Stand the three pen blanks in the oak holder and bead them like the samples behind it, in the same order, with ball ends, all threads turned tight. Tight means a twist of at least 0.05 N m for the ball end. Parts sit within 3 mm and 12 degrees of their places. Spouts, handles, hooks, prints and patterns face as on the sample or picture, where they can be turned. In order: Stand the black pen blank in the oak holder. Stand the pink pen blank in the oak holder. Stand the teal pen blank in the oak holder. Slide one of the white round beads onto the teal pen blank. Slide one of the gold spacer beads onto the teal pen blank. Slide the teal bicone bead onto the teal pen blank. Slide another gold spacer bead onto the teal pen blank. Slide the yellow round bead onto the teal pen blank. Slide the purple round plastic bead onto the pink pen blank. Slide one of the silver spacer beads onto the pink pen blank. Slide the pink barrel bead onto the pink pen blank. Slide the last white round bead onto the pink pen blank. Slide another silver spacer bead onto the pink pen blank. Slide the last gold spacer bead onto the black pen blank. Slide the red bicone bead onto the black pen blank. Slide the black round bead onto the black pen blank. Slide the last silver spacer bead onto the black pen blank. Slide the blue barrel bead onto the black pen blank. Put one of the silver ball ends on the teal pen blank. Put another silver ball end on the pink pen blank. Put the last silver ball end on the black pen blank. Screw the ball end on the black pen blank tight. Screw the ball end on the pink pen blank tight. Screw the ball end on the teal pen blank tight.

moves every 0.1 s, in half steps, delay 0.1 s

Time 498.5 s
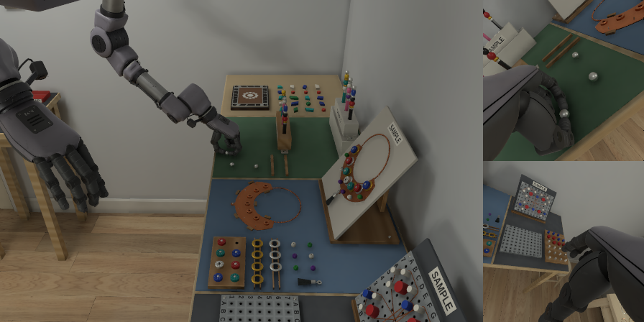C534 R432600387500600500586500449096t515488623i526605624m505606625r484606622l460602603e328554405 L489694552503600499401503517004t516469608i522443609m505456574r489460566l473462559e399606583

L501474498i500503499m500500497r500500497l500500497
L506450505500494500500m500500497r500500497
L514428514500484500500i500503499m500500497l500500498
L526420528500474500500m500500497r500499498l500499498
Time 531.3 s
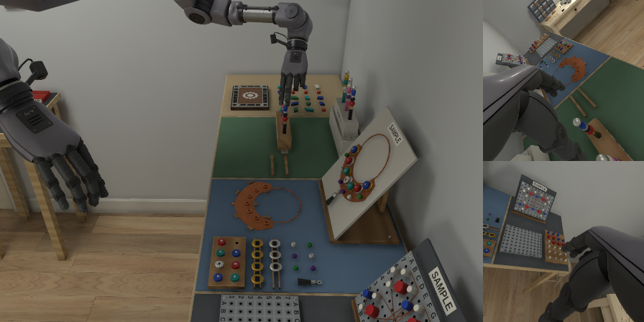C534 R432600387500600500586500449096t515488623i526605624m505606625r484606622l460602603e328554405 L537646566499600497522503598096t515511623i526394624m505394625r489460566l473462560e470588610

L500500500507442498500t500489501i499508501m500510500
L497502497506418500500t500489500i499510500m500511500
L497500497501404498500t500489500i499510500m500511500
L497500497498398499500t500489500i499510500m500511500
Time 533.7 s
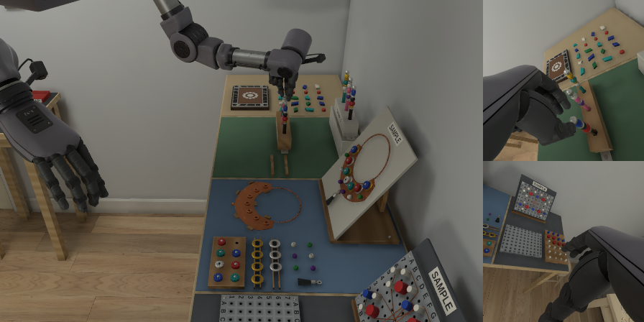C534 R432600387500600500586500449096t515488623i526605624m505606625r484606622l460602603e328554405 L537646566500600500521500402021t515471624i522435625m505435626r489460566l473462560e464602563

L499518502
L499524502500496500500
L499526502500494500500
L500520500500494500500
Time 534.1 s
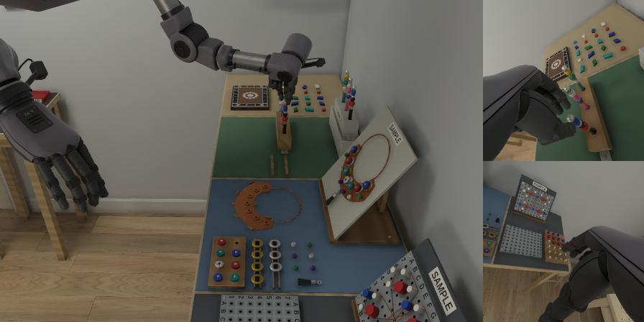C534 R432600387500600500586500449096t515488623i526605624m505606625r484606622l460602603e328554405 L537651566500600500523500403021t515471624i522435625m505435626r489460566l473462560e464602563

L500514500500494500500
L500508500
hold
hold
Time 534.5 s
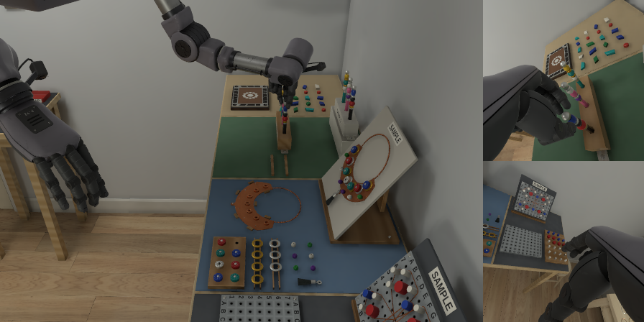C534 R432600387500600500586500449096t515488623i526605624m505606625r484606622l460602603e328554405 L537653566500600500526500403021t515471624i522435625m505435626r489460566l473462560e465602562

Lt500498500i500501500m500503499
L500500500500498500500t500495500i500504500m500506499
Lt500495500
Lt500495500i500504500m500504500
Lt500495500i500504500m500504500
Lt500495500i500504500m500504500
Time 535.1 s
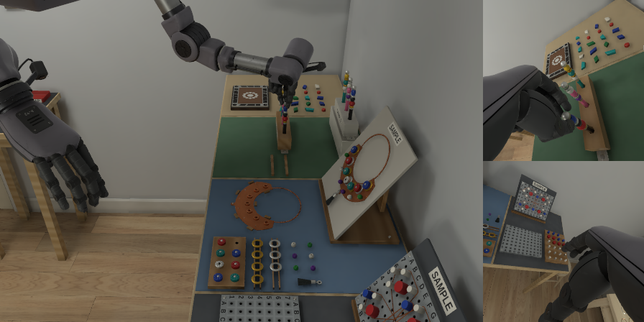C534 R432600387500600500586500449096t515488623i526605624m505606625r484606622l460602603e328554405 L537653566500600500527500404011t515466624i522439625m505441625r489460566l473462560e465602562

Lt500500499i500505500m500505500
Lt501496498i500501499m500501499
Lt501490496i500503498m500502498r500499498l500500498
Lt502483495i500504498m500504497r500500497
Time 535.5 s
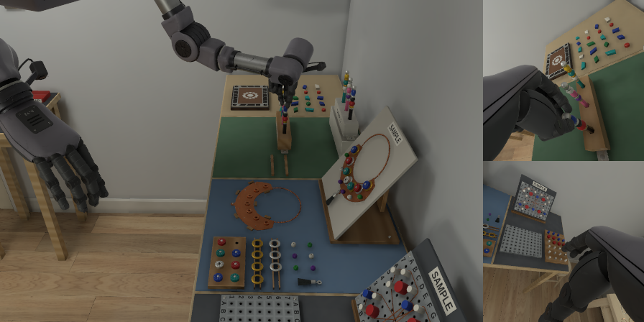C534 R432600387500600500586500449096t515488623i526605624m505606625r484606622l460602603e328554405 L537653566500600500527500404008t515466624i521442625m505444625r489460566l473462560e465602562

L500500500500506500500i500506498r500500497l500500497
L501500498500530500500t501487496m500506497r500500497
L500500497498558499500i499508497r500500497l500500498
L497500500498580499500r500500497l500500498
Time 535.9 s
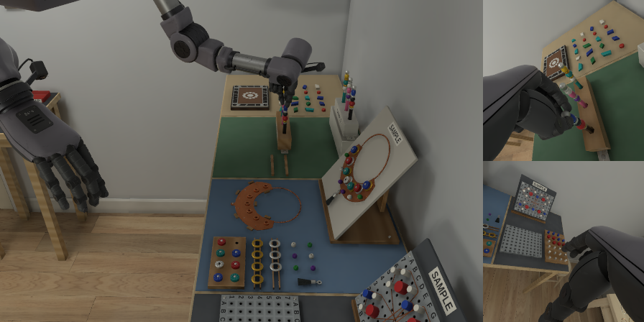C534 R432600387500600500586500449096t515488623i526605624m505606625r484606622l460602603e328554405 L537653566500600500517500401005t515462624i522441625m505443625r489460562l473462557e463603563

L497500500500596500500r500499497l500500498
L497500500500600500500
L498500499498600499500r500499498l500499498
L499500502500600497500
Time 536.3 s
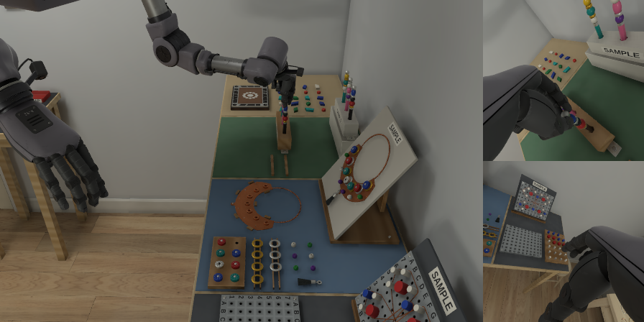C534 R432600387500600500586500449096t515488623i526605624m505606625r484606622l460602603e328554405 L537653566499600500460499408005t515462624i521441625m505443624r488459559l473462555e448609571

L499500502500602497500r500499498l500499498
L499500502498600499500
L499500502497602500500
L499500502497602500500t500488496r500499499l500499499
